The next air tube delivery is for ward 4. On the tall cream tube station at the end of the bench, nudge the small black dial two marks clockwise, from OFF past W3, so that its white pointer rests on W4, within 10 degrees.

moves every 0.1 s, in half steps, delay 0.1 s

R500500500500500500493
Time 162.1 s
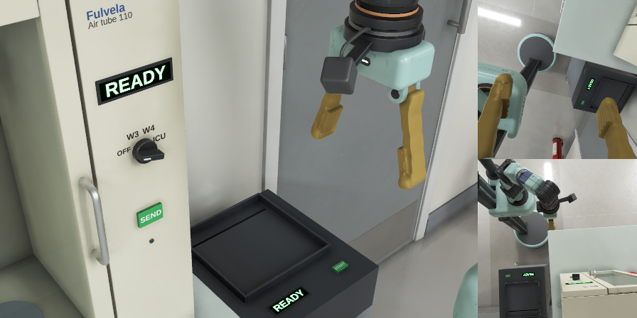C534 R532589377500600500436500577100e577555374

R492504504501500506500
R477512511501498516486
R464518519502496524500
R455522524504494532479
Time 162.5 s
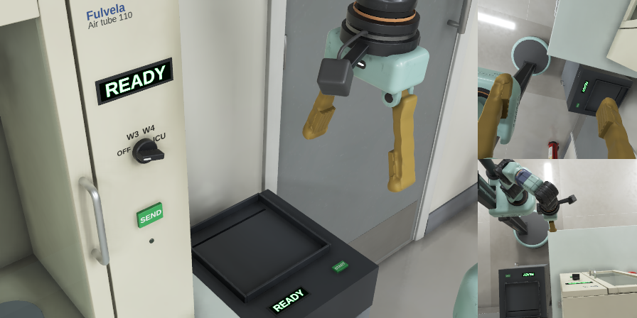C534 R528591379490600501435493576095e580554374

R451524526505494538500
R451526524503494540494
R450524521503494540500
R450524521503494540493
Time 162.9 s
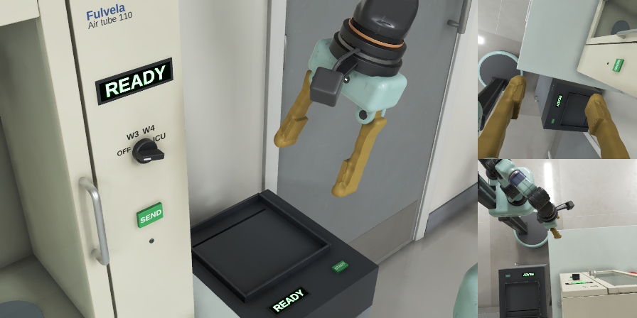C534 R517597384464593502436474573073e588553374

R451524524506496539500
R450524525508498540493
R451524526509498539500
R454524529513500537493
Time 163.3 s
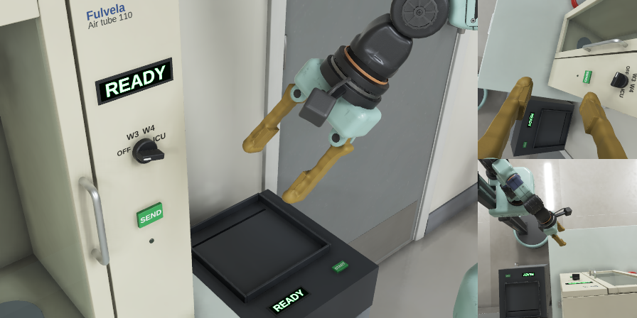C534 R507603389439579505445454569059e592553373

R457522528516502536500
R460522525519504536493
R466520522518508530500
R472514512514506525500
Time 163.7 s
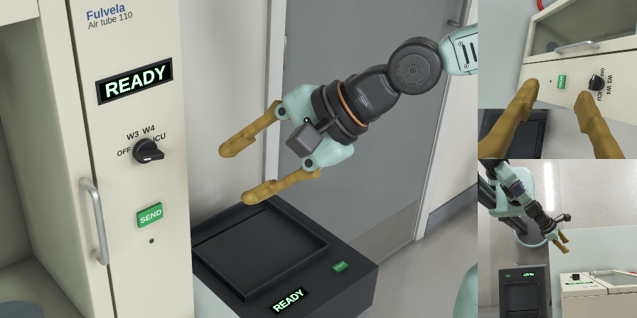C534 R498607394423561515460434564045e590553374

R477510508513506519500
R481510509513508517500
R477512511517512517500
R473514510522518521500
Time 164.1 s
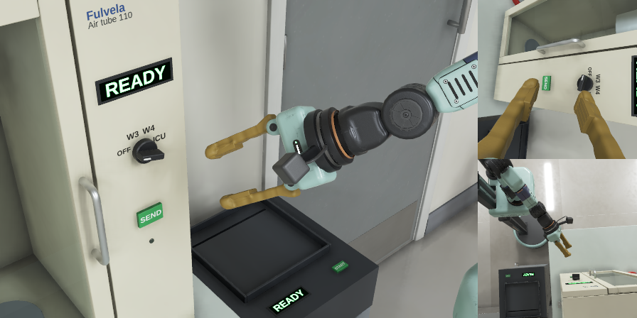C534 R493610396416548526474423558045e585553374

R473512510524520522500
R475508511526522519500
R477504511525526516500
R479500509524528515500
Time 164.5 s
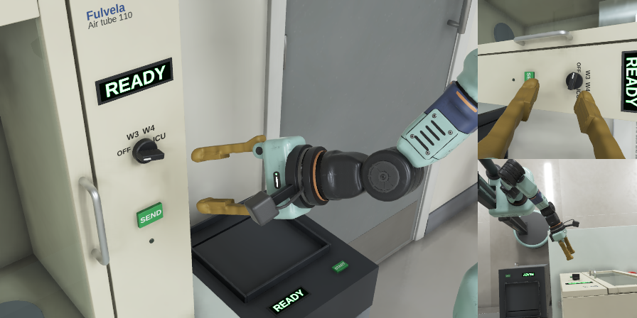C534 R488612398417530547494411546045e572557372

R480500507524526515500
R483500507524526515500
R484498505522528514500
R488500503522528511500
